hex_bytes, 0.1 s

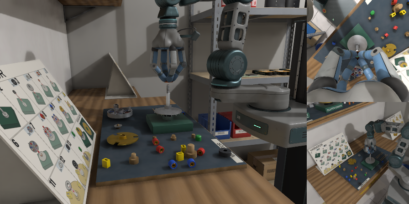R 49 102 778, 0 100 0, -97 0 -24, 11, tips 0 -16 155, 15 0 155, 0 14 155, -15 0 155. Base. Camera 1154, -1 24 97, 100 2 0

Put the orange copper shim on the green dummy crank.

7F180080B800800800FFF800800800800800800800800800800800800800800800
